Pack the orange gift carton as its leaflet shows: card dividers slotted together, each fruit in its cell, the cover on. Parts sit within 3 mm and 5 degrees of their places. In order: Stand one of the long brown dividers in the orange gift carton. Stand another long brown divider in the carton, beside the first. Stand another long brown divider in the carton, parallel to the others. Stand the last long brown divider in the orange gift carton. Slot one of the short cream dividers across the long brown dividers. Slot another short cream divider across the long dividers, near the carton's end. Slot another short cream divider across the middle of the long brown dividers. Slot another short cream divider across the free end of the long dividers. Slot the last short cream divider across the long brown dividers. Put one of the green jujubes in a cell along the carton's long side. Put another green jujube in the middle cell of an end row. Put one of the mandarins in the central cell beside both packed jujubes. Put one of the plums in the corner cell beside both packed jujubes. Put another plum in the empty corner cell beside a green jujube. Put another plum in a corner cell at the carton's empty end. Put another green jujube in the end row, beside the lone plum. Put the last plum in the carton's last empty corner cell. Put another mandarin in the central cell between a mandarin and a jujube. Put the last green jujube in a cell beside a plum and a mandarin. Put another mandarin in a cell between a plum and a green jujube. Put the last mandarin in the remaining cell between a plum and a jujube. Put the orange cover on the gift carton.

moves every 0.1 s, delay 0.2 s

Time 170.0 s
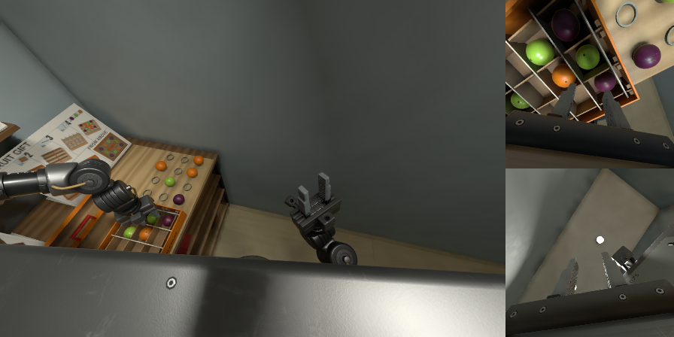C556 R530570288472406519416515449040e561639206 L403667309500600500585500553045e356567286

L522508547
L515511532
L507509516
hold
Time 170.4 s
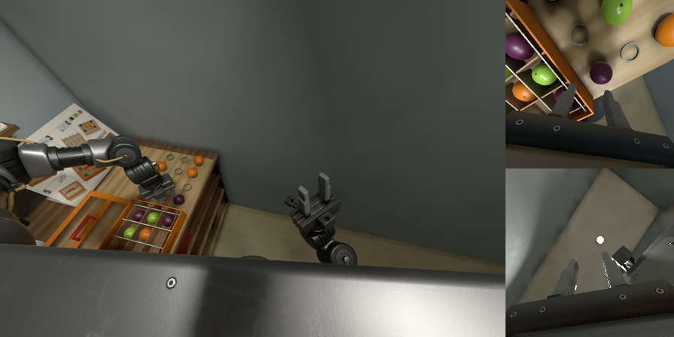C556 R530570288472406519416515449040e561639206 L411669326500600499585501553045e367571300

hold
hold
hold
L500510500500500500519
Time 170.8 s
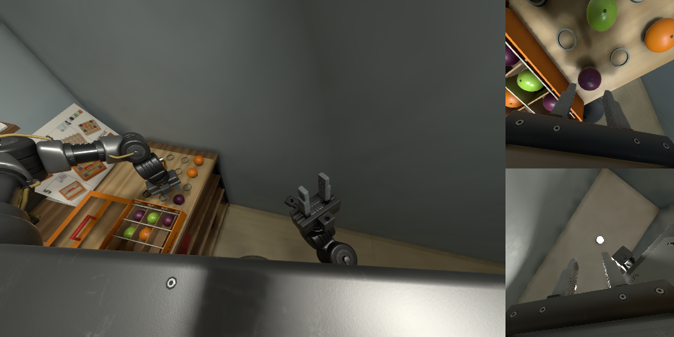C556 R530570288471406519416515449040e561639206 L413671329500600500585500553045e368572301

L499520500
L499527499
L499525500
L500524500e506510502
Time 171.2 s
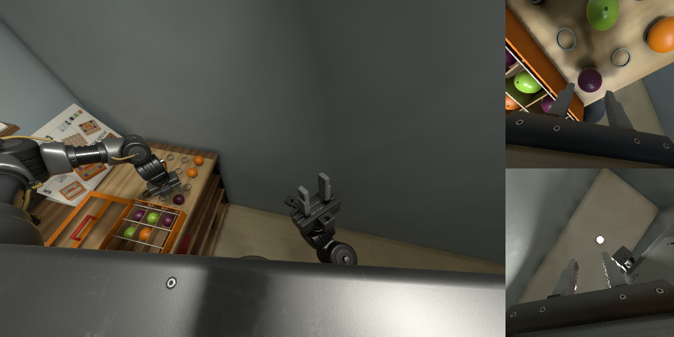C556 R530570288471406519416515449040e561639206 L412677329500600499585500553064e369575301

L500520500
L501512500
hold
L500500500
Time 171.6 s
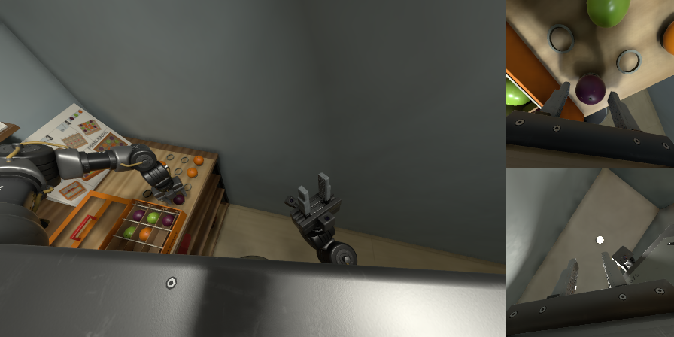C556 R530570288471406519416515449040e561639206 L412684329500600499585500553064e372579301

hold
hold
L500500500500500500479
hold
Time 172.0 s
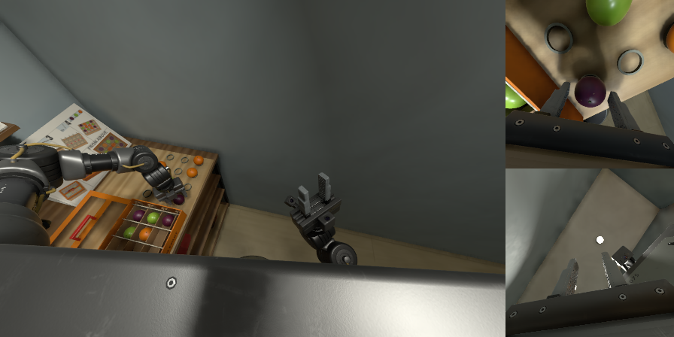C556 R530570288471406519416515449040e561639206 L412685329500600500585500553064e372579301

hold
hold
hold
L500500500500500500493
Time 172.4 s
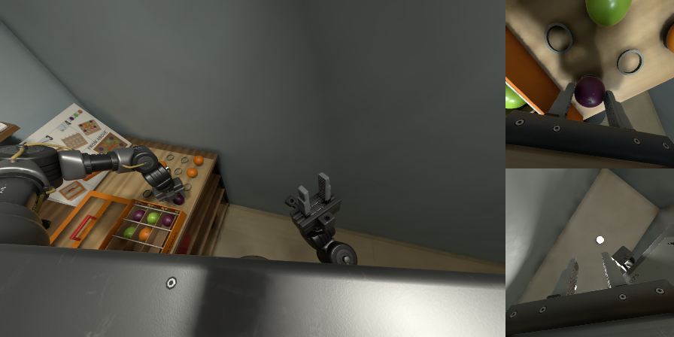C556 R530570288471406519416515449040e561639206 L412685329500600500585500553049e372579301

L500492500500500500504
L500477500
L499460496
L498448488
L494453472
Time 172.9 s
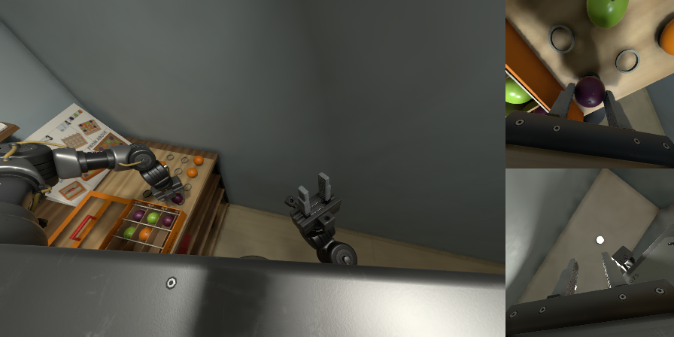C556 R530570288471406519416515449040e561639206 L412677328500600500585500553049e369575300

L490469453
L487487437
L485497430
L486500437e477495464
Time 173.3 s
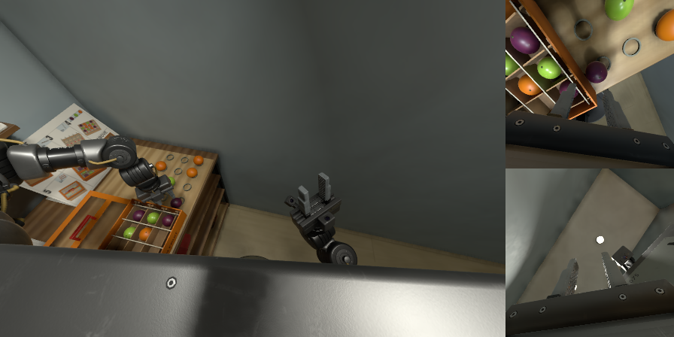C556 R530570288472406519416515449040e561639206 L409664313500600500585500553043e359568291

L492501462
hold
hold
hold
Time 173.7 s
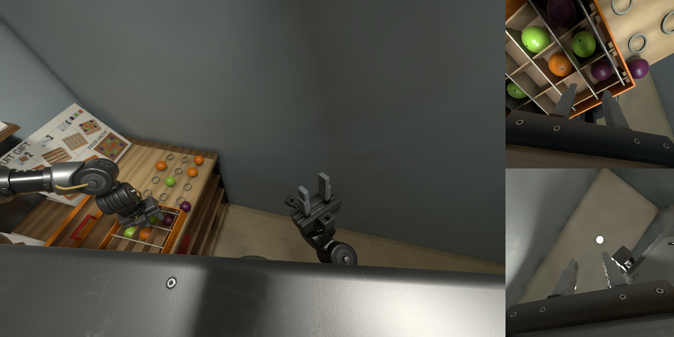C556 R530570288471406519416515449040e561639207 L405664297500600500585500553043e353566282

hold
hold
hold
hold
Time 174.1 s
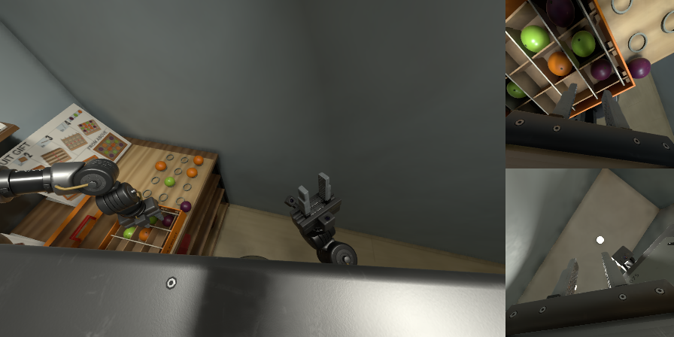C556 R530570288471406519416515449040e561639206 L405664297500600500585500553043e353566282

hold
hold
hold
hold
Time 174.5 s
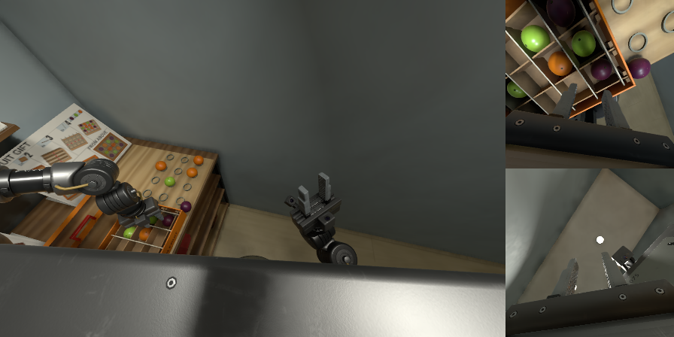C556 R530570288471406519416515449040e561639206 L405664297500600500585500553043e353566281

L507501508500505500521
L513502517500512500500
L519503525500520500500
L520503528500526500500
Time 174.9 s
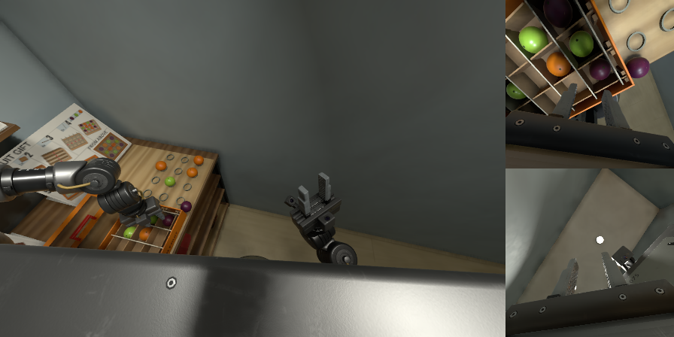C556 R530570288471406519416515449040e561639206 L408664300500600500588500547054e355567285

L522503529500530500500
L521504528500531500500
L520506527500531500500
L520508527500529500500
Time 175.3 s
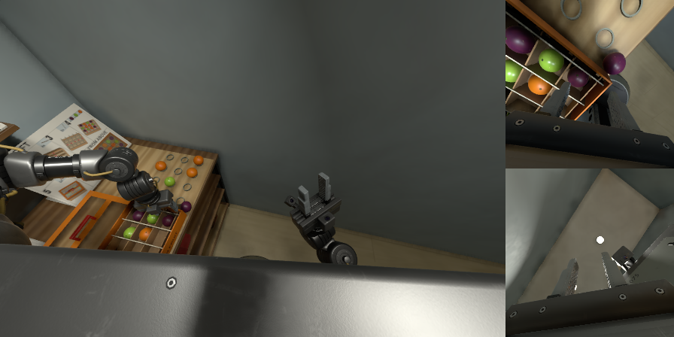C556 R530570288471406519416515449040e561639206 L416665310500600499599500512064e363570295

L517512523501523500500
L514514518501515500500e516506515
L507511509500507500500
hold
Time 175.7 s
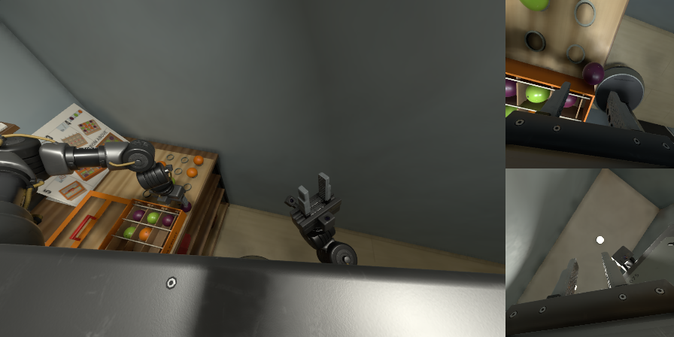C556 R530570288472406519416515449040e561639206 L423670320500600500598500478064e371573303

hold
hold
hold
L501510500
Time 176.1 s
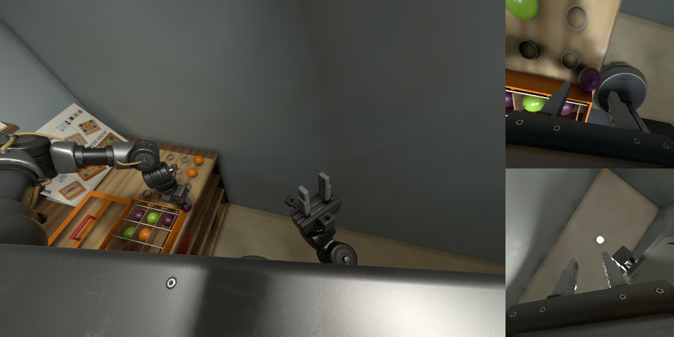C556 R530570288471406519416515449040e561639206 L423671320500600499598500478064e372573304

L501520499
L500527498500501500500
L500527499
L500525499
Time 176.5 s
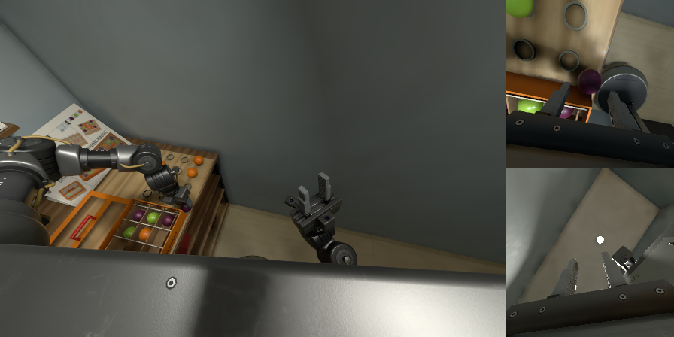C556 R530570288471406519416515449040e561639206 L423677320500600499597500478064e373577304

L500521500
L500512500
hold
hold
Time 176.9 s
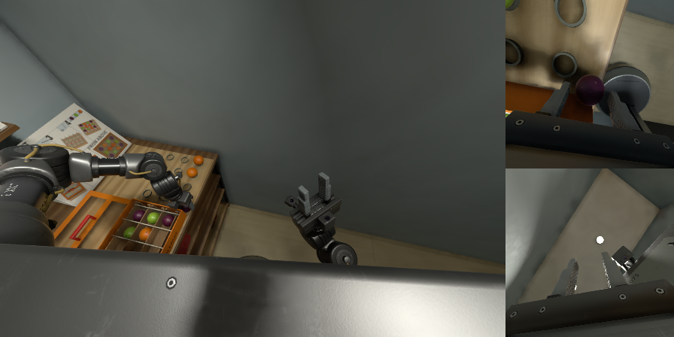C556 R530570288471406519416515449040e561639206 L423685320500600499597500477064e375582303

hold
L500500500500500500480
hold
hold
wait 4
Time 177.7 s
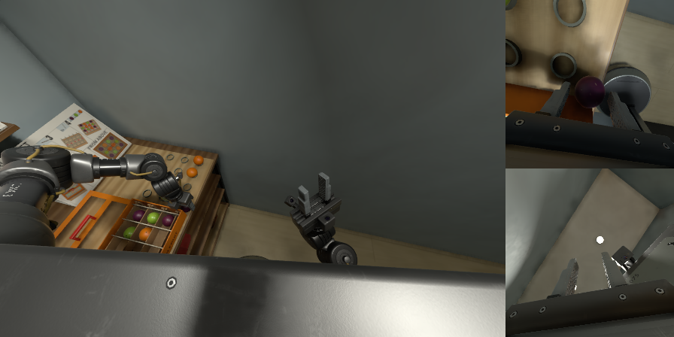C556 R530570288471406519416515449040e561639206 L423686320500600500597500477062e375582303

hold
hold
L500500500500500500495
L500492500
L500477500
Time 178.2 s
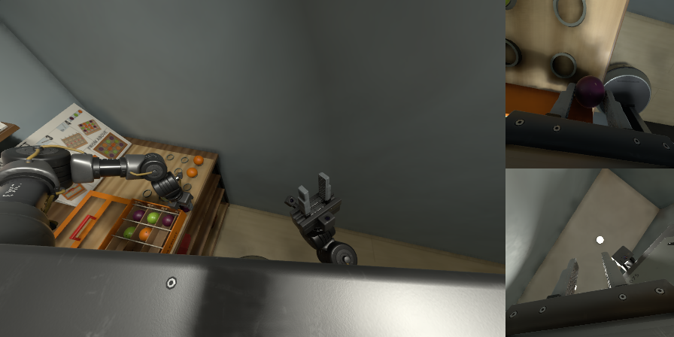C556 R530570288471406519416515449040e561639206 L423685320500600499597500477047e375582303

L501458500
L501443500
L496444488500497500500e484467497
L486457468500492500500e476473484
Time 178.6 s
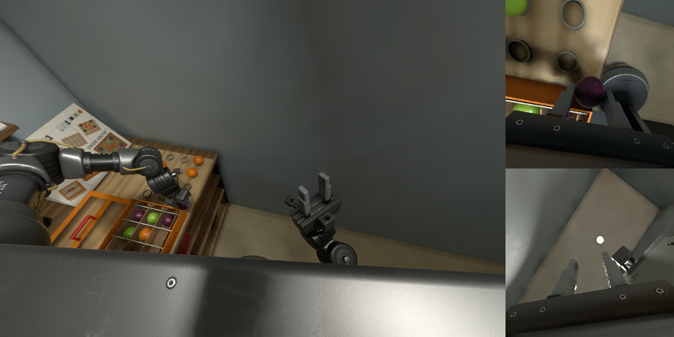C556 R530570288471406519416515449040e561639206 L423672320500600500597500477047e372574303

L479477448499486500500e470485472
L474493438499480500500e468496462
L473502435499476500500e469501457
L473504434500474500500e469499452
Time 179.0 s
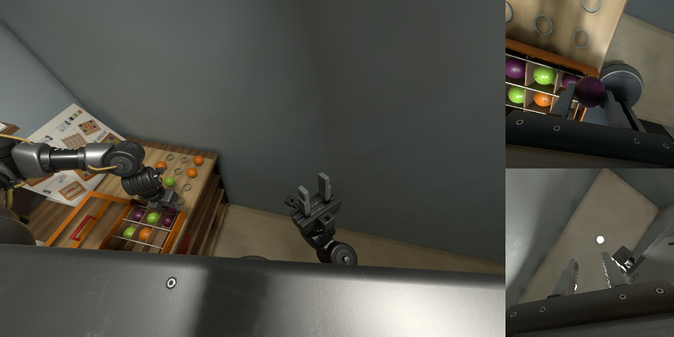C556 R530570288471406519416515449040e561639206 L416660303500600500600500494047e361567294

L475504434500474500500
L475504434500474500500
L475505434499475500500
L474506434499476500500
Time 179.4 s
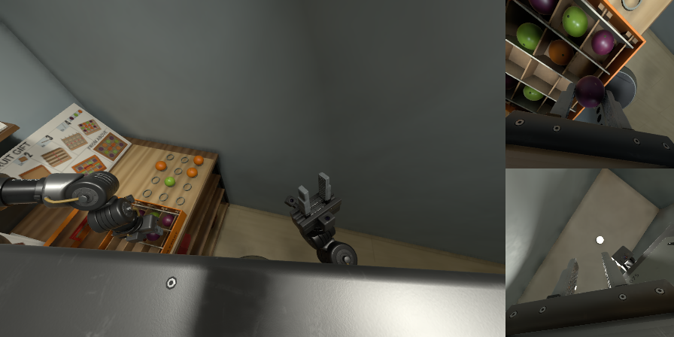C556 R530570288471406519416515449040e561639206 L406662278500600500596500528047e350567274

L477507443500481499500
L481508455500488500500
L488506474
L495504489
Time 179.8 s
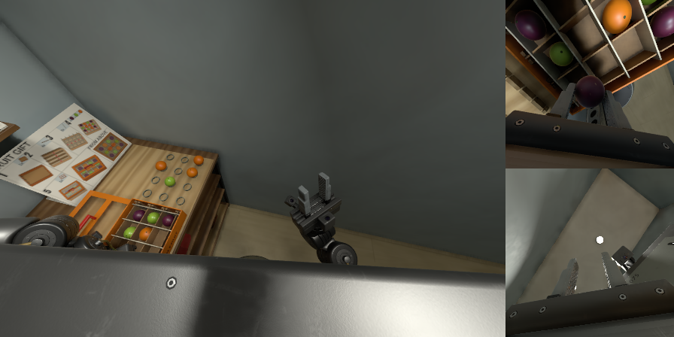C556 R530570288471406519416515449040e561639206 L398665256500600500585500552047e343559252

L499501498
hold
hold
hold
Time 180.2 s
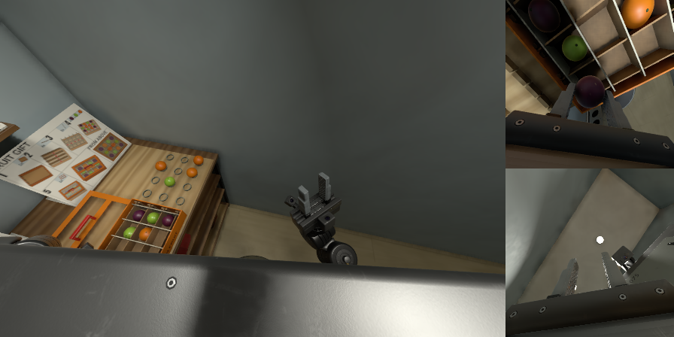C556 R530570288471406519416515449040e561639206 L396666252500600499585500553047e342558248

hold
L500509500
L500518500501499500500
L500524499
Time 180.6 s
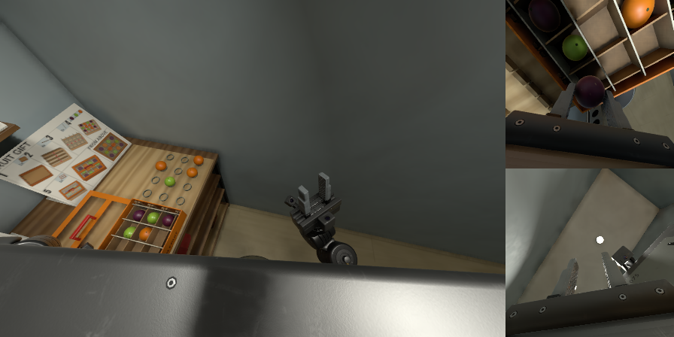C556 R530570288471406519416515449040e561639206 L396667253500600500585500553047e342558249

L500524500
L500521500500500500500
L501517500
L501514500
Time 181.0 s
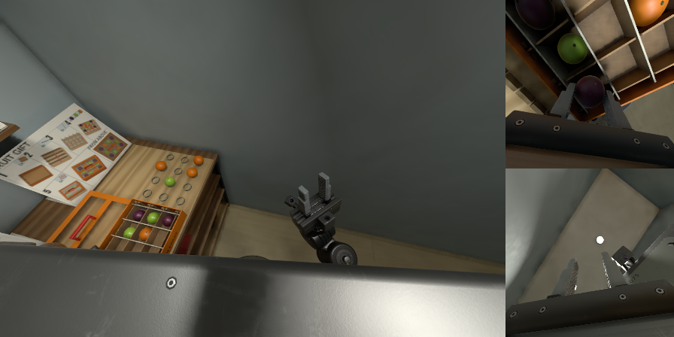C556 R530570288471406519416515449040e561639206 L396676253500600500585500553047e344565252

L501512500
hold
L500502499
hold
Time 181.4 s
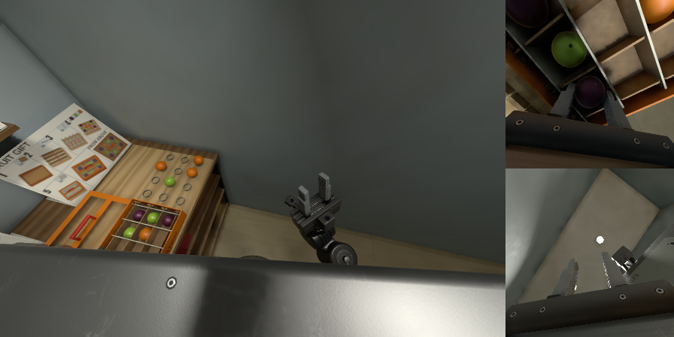C556 R530570288471406519416515449040e561639206 L396681253500600500585500553047e344569254

hold
hold
L500500500500500500510
L500500500500500500503
hold
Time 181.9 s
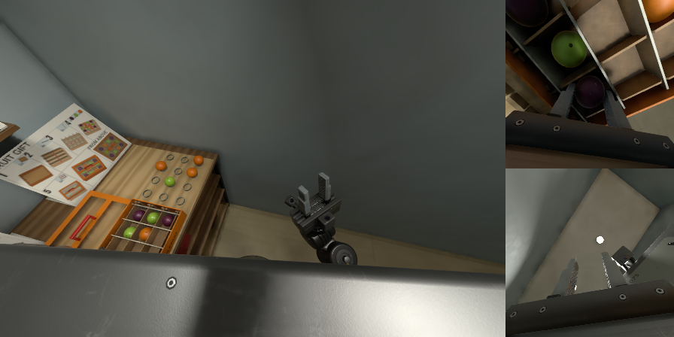C556 R530570288471406519416515449040e561639206 L396681252500600500585500553047e344568254

hold
hold
hold
hold
